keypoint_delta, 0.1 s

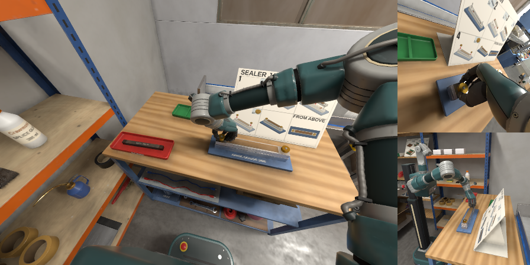R 94 437 365, -1 100 1, 88 0 48, 20, tips 12 31 123, 22 65 125, 3 66 125, -13 61 121, -27 62 109. Base. Camera 518, 0 75 66, 100 0 0

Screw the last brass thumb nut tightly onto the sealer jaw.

R500500501513500506487499492t509525491i498485495m501490497r500500500l500500500 B500500500
